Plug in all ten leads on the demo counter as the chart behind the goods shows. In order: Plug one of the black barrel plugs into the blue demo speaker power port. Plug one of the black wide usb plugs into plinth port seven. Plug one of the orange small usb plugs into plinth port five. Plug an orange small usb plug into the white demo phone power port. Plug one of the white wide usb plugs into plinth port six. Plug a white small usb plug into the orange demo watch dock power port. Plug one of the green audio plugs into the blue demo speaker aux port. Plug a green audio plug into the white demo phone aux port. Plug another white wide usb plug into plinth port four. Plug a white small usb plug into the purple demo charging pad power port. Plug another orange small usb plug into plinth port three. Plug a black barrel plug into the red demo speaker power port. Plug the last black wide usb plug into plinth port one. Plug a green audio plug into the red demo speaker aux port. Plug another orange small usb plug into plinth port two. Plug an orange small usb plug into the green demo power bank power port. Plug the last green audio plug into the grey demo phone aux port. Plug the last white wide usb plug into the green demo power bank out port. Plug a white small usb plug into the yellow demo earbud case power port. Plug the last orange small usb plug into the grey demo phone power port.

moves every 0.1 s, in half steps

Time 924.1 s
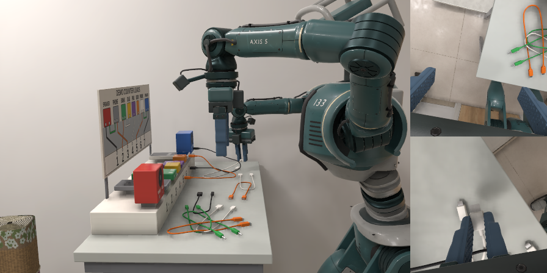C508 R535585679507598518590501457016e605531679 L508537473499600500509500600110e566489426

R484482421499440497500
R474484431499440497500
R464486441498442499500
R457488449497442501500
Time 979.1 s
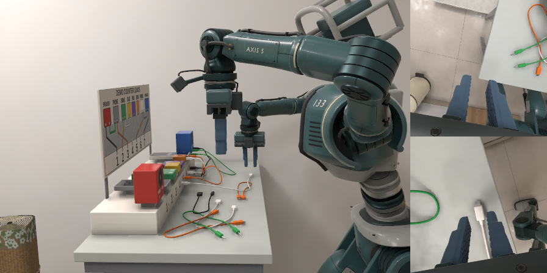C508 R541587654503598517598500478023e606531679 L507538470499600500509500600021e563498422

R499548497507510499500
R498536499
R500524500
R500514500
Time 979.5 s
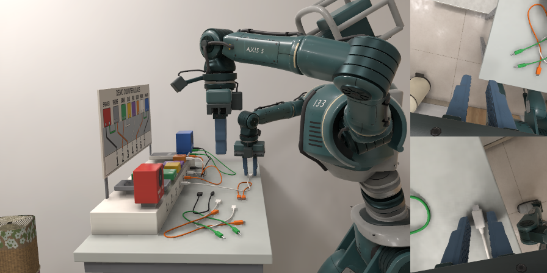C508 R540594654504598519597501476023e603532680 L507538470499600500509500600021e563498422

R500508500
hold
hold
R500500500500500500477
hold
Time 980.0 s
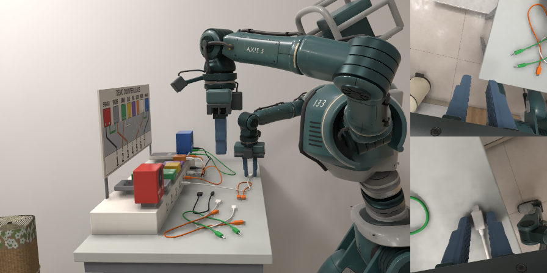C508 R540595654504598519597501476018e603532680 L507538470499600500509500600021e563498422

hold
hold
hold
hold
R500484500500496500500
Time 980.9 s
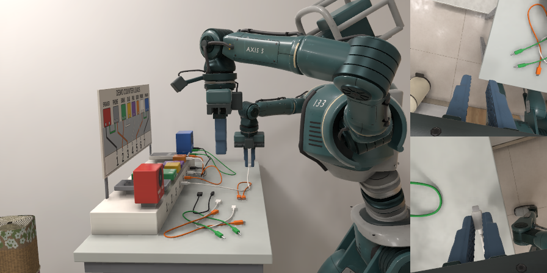C508 R539583653501598519600501492012e604531680 L507538470499600500509500600021e563498422

R455440473500448500500
R442462464500444500500
R436482458500442500500e434486496 Le500500500
R431496456500442500500
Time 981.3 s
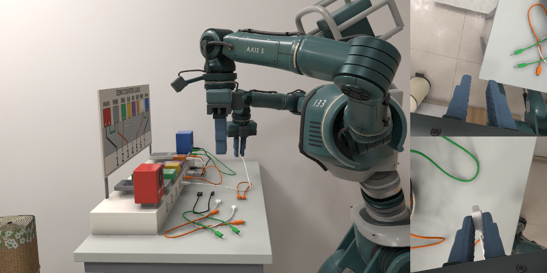C508 R527574646493598518594500533012e591529679 L507538470499600500509500600021e563498422

R429500455500444500500
R428504452500444500500
R428504452499444502500
R428504452499442502500
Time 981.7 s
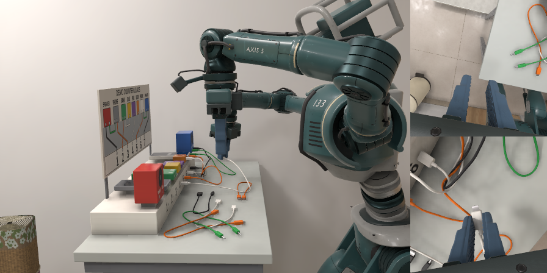C508 R511574636486598514572500570012e576527676 L507538470499600500509500600021e563498422

R430504453499442502500
R430504453499444502500e440492472
R430502453499444502500e443490471
R437502457500448500500
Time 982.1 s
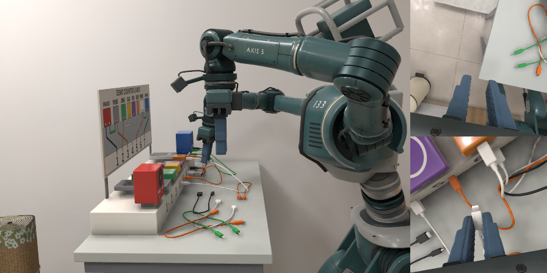C508 R496575626481598506535501593012e563526671 L507538470499600500509500600021e563498422

R447502464500456500500
R463502475501468503500
R476500485501482503500
R490500493500492500500
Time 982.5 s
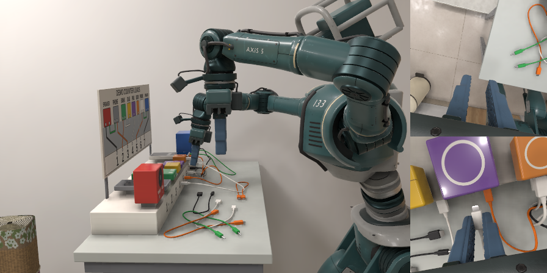C508 R487575620480598502511500599012e555526667 L507538470499600500509500600021e563498422

hold
hold
hold
hold
R497500501
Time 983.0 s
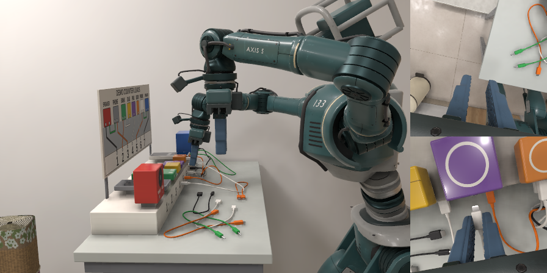C508 R486575620480598502510500599012e555526666 L507538470499600500509500600021e563498422

R495500502
R494500503
R494500503499498502500
R492502502
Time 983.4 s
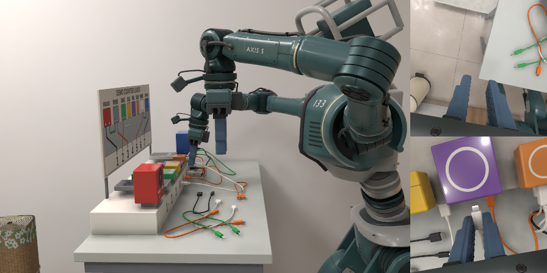C508 R485575620479598501509501600012e555526666 L507538470499600500509500600021e563498422

R492502502
R492500502
R490500501
R490500501
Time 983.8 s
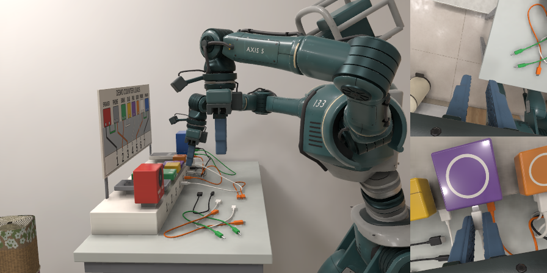C508 R483576621480598501509501600012e554526666 L507538470499600500509500600021e563498422

R488498500
R487500502
R483500502
R481500501
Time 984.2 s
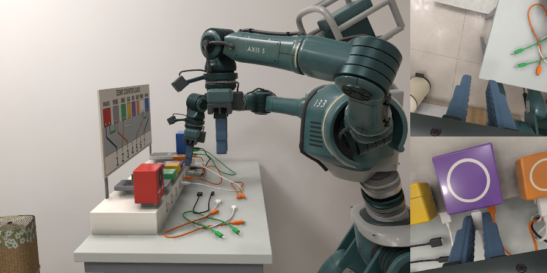C508 R482575621481598501509501600012e553526665 L507538470499600500509500600021e563498422

R480500503
R480500503
R497502501500500500500
R497500501500500504500
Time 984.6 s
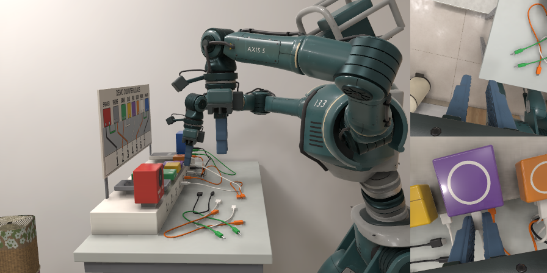C508 R482575621482598501509501600012e552527664 L507538470499600500509500600021e563498422

hold
hold
hold
hold
R497500501501500503500
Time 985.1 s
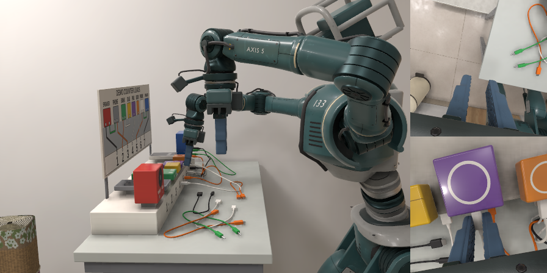C508 R482575621480598501509501600012e552527665 L507538470499600500509500600021e563498422

R500500500
hold
hold
R500500500500502500515
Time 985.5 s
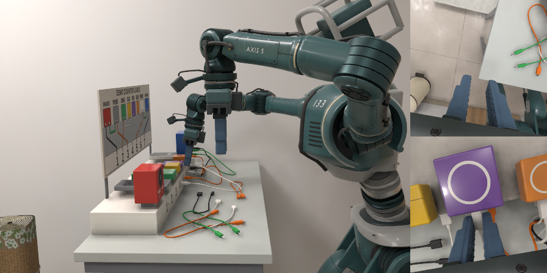C508 R482576621479598501509501600012e553527665 L507538470499600500509500600021e563498422

R500498500500502500511
R500500500500500500500
hold
R502500501
R503492499
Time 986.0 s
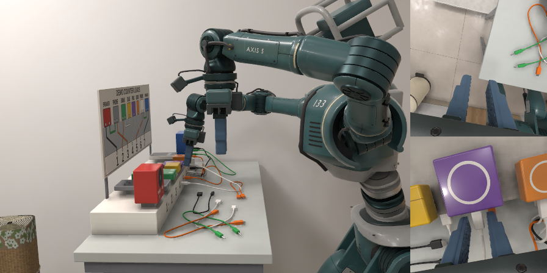C508 R482575621479598501510501600023e553527665 L507538470499600500509500600021e563498422

R505480498
R511468497500506500500
R518462496499514497500
R522470489500534496500
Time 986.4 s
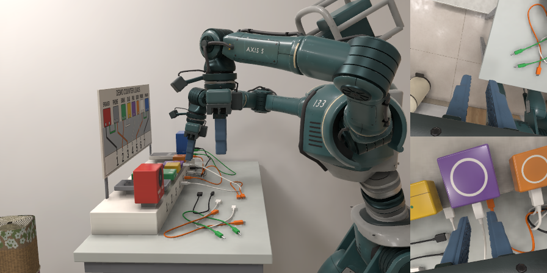C508 R484569620480598502515501599023e553525665 L507538470499600500509500600021e563498422

R526486482498554495500
R526496478498562495500e486490488
R526498478497564494500e486490488
R524500477497566494500e486492488
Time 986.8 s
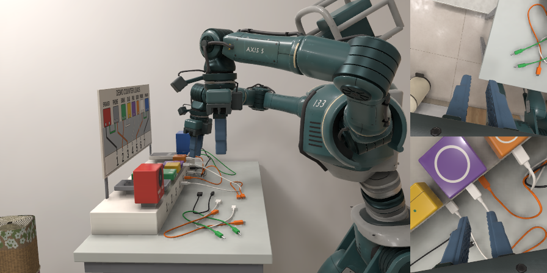C508 R490567616487599508556501583023e551522663 L507538470499600500509500600021e563498422

R524500477496566495500e488494489
R524500477496566495500e488496489
R525500475495566497500e490494490
R523500474495568497500
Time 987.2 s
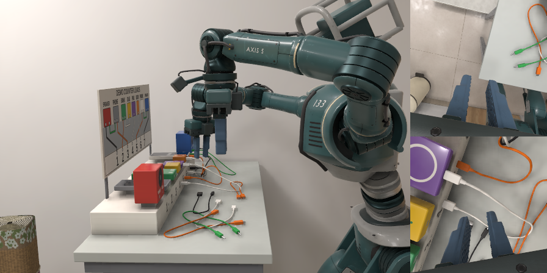C508 R495567610494599509589501546023e548521660 L507538470499600500509500600021e563498422

R522500476492566498500
R523504474492566498500
R522506476494566499500
R521510477494560499500
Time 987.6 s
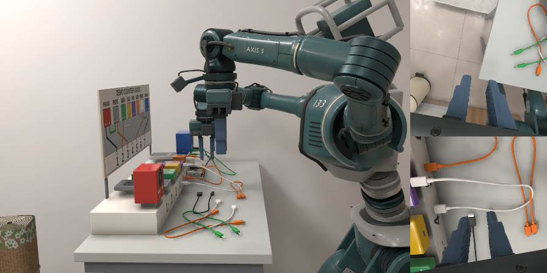C508 R500568605500600506600500497023e547522660 L507538470499600500509500600021e563498422

R518516480495550502500
R512520486497534501500
R506520494497518501500
R502512496
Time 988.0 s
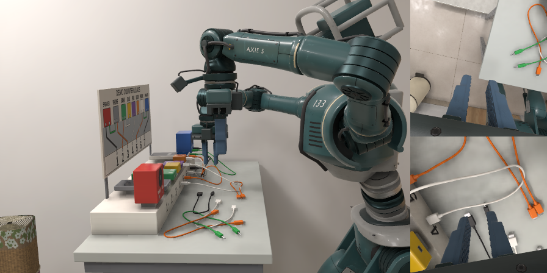C508 R503572602500600503595501470023e547523660 L507538470499600500509500600021e563498422

hold
R500500500500500500500
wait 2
B500503500
B499507500
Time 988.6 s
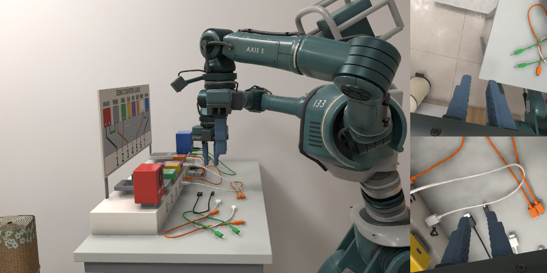C508 R503572601500600502595501470023e547524660 L507538470499600500509500600021e563498422

B498512500
B498518500
B498522500
B497526500
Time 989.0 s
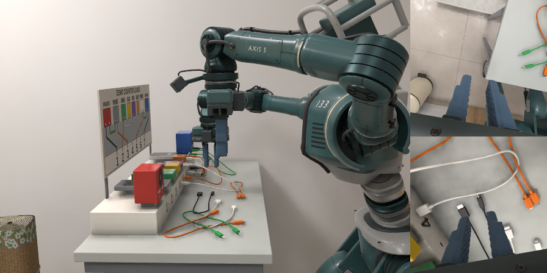C508 R503572594500600502595501470023e547524653 L507538462499600500509500600021e563498415

B496530500
B496532500
B496534500
B496536500
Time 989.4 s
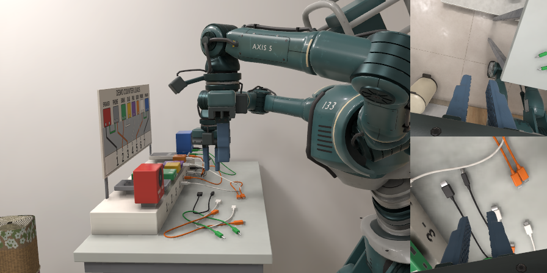C508 R503572580500600502595501470023e548524638 L507538448499600500509500600021e564498401

B496536500
B496536500
B496535500
B496533500
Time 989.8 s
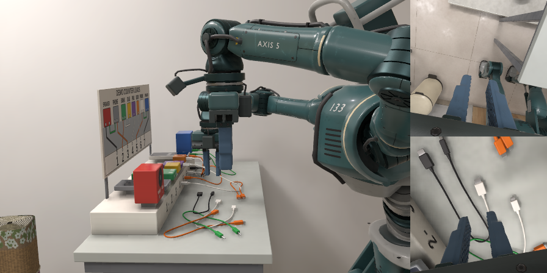C508 R504572564500600502595501470023e548524622 L508538432499600500509500600021e564498385

B496530500
B497527500
B498524500
B498520500
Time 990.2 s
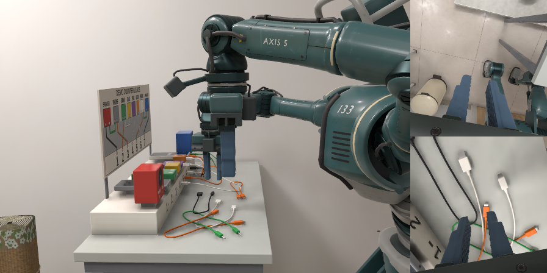C508 R504572551500600502595501470023e548524610 L508538420499600500509500600021e564498372

B498516500
B498510500
B499505500
hold
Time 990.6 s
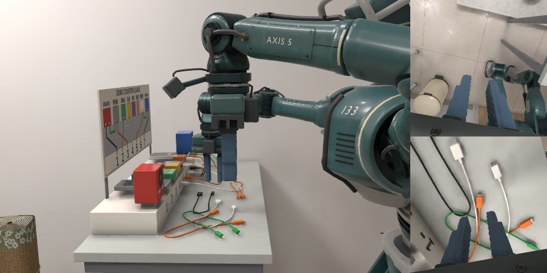C508 R504572546500600502595501470023e549524605 L508538415499600500509500600021e565498367

hold
hold
hold
R501514498505500498507
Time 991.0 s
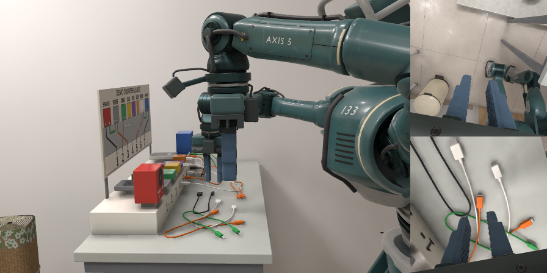C508 R504572547500600503595501470023e549524605 L508538415499600500509500600021e565498367

R503530495509498496500
R504546493514496496500
R506556494518496496500
R507558492516498495500
